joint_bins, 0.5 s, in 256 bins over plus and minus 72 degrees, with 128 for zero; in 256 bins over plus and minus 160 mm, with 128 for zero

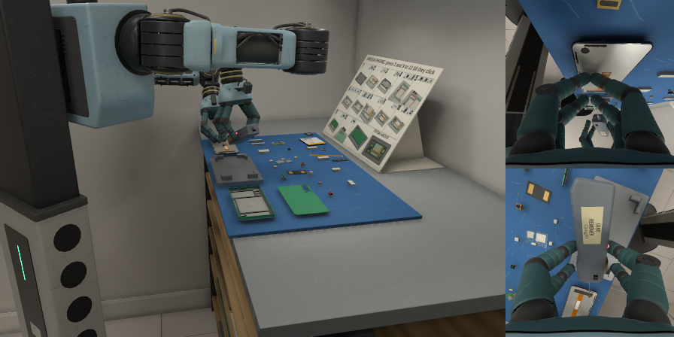R joints 85 37 -91 116 87 -103 -80, 373 -139 101, -8 -24 -97, -94 35 -1, 32, tips 19 -22 131, 19 26 131, -19 39 131, -19 -30 131. L joints 64 25 -73 68 -74 86 -2, 470 42 42, -40 -50 -77, 78 -63 1, 0, tips 18 8 130, 19 -7 129, -19 -8 130, -19 9 131. Torso joints 711. Base. Camera -466 -881 401, 72 60 -33, 64 -77 -1

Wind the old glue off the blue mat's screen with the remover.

125 134 129 135 125 135 135 38 128 128 128 128 128 128 128 128 128 128 128 128 132 129 126 137 123 127 137 17 128 131 128 128 125 129 128 124 128 128 131 128 128 128 128 128
